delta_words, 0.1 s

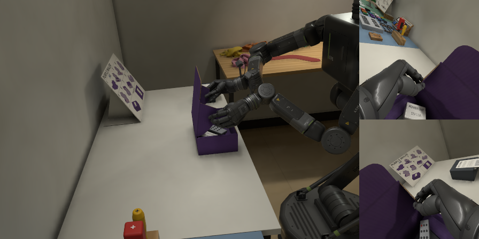R 64 583 1366, -83 39 -40, -44 -1 90, 2, tips 18 39 124, 21 57 126, 4 54 125, -12 52 120, -27 50 109. L 75 583 1147, -86 39 32, 35 0 94, 1, tips 17 -39 124, 20 -56 127, 4 -54 126, -12 -49 121, -28 -49 110. Base. Camera 1546, -4 45 89, 100 10 0

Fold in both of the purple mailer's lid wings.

R right 27 down 36 away 2 tipnear 4 ccw 4 tipleft 6 close 2t498515494i499486495m500494498r500500500l500500500 L right 25 down 37 away 1 tipaway 3 cw 4 tipleft 6 close 1t498484493i499516494m500504498r500500500l500500500 B500500500
